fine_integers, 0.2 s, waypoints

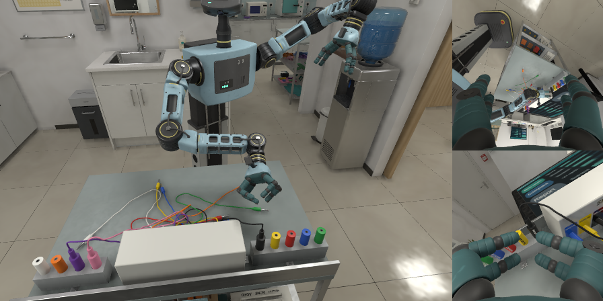R 615 -279 156, 74 -57 -35, -67 -61 -42, 20, tips 19 -18 109, 19 18 109, -19 18 109, -19 -18 109. L 452 227 446, -1 -41 -91, 100 -3 0, 112, tips 19 66 131, 19 -66 131, -19 -66 131, -19 66 131. Base. Camera 991 -684 734, -66 49 -57, 60 80 -1
61483,-27881,15600,21206,-13314,17230,2010,1857,-1804,10912,1857,1827,10926,-1857,1805,10921,-1857,-1809,10914,45172,22736,44609,20224,19638,-4309,11170,1857,6610,13104,1857,-6607,13104,-1857,-6607,13104,-1857,6614,13101,0,0,0

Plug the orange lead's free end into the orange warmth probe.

52567,-22392,14376,25064,-20231,12394,2012,1857,-1829,10931,1857,1838,10948,-1857,1864,10936,-1857,-1832,10923,45247,22765,44534,20252,19627,-4298,11170,1857,6610,13104,1857,-6607,13104,-1857,-6607,13104,-1857,6614,13101,4,-3,4
